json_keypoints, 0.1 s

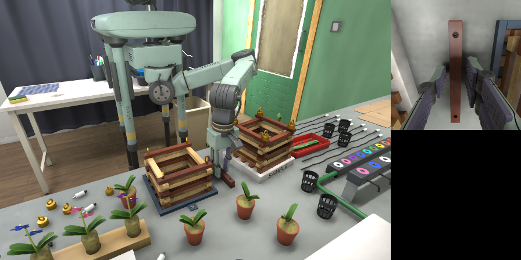R 627 42 32, 0 0 -100, -1 -100 0, 28. Base. Camera 1097 -297 471, -79 41 -46, 47 88 -1
{"arm": {"points": [627.5, 41.4, 152.2, 627.7, 65.9, 32.3, 627.0, 17.7, 32.1]}, "base": [0.0, 0.0, 0.000]}

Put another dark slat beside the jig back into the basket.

{"arm": {"points": [627.9, 42.1, 152.2, 628.1, 57.3, 32.2, 627.6, 28.0, 32.1]}}
